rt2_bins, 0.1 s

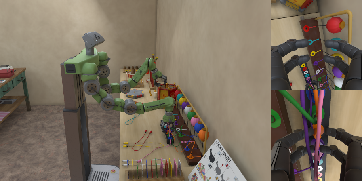R 635 -50 46, 0 0 -100, -99 -13 0, 21, tips 19 -13 140, 18 24 140, -18 12 131, -18 -11 131. L 596 357 298, 49 16 -86, 87 -11 48, 28, tips 18 22 131, 18 -22 131, -18 -22 131, -18 22 131. Base. Camera 504 -1771 1019, -7 94 -34, 100 7 0

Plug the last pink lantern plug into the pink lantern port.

0 128 128 125 128 128 128 212 128 128 128 128 128 128 128 128 128 128 128 128 128 128 128 128 128 128 197 128 128 128 128 128 128 128 128 128 128 128 128 128 128 128
